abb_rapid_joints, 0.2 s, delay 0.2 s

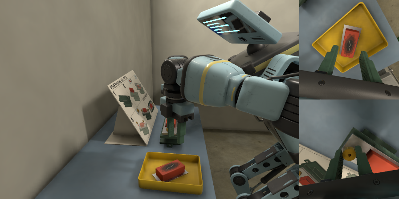R joints 122 2 -81 83 -91 99 -149, 489 58 906, 0 0 -100, -76 65 0, 25. L joints -35 107 77 116 -80 95 -96, 440 378 936, 1 0 -100, -67 75 0, 42. Torso joints 332. Base. Camera 387 916 1229, 23 -93 -30, -97 -23 -3
T_ROB_R: MoveAbsJ [121.8,2.5,-81.1,83.3,-91.4,98.8,-148.6], vmax, fine, tool0;
T_ROB_R: g_MoveTo 25.0;
T_ROB_L: MoveAbsJ [-34.6,106.9,77.3,115.8,-80.1,95.5,-95.8], vmax, fine, tool0;
T_ROB_L: g_MoveTo 42.4;
Set_torso [332.4];
Set_base [0.0,0.0,0.0];

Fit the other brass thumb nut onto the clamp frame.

T_ROB_R: MoveAbsJ [121.6,2.4,-81.4,83.8,-91.4,98.9,-148.1], vmax, fine, tool0;
T_ROB_R: g_MoveTo 19.0;
Set_base [0.0,-0.1,0.0];
